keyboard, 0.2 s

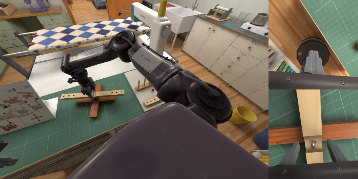R -303 559 364, 0 100 0, -9 0 100, 62. L -420 393 -20, 0 100 0, 28 0 96, 0. Base. Head -44 54. Camera 659, 0 81 59, 100 0 0

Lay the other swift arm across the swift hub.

R> d17 r17 w9 q1
